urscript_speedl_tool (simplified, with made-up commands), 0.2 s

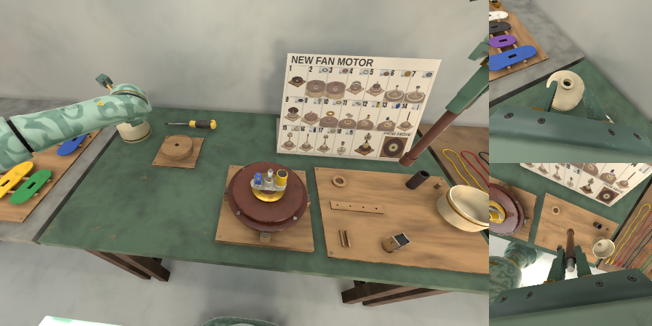R 363 189 290, 1 100 1, 88 -1 48, 18. L -377 397 541, -50 59 63, 78 0 62, 49. Base. Head 6 50. Camera 495, 0 77 64, 100 0 0

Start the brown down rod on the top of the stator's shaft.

right: speedl(in_tool([0.072, -0.203, -0.066, 0.00, 0.00, 0.44]), a=5)
right: rq_move(255)
left: speedl(in_tool([0.000, 0.000, 0.000, 0.00, 0.00, 0.00]), a=5)
left: rq_move(140)
set_base([0.000, 0.000, 0.00])
set_head([0.00, 0.00])
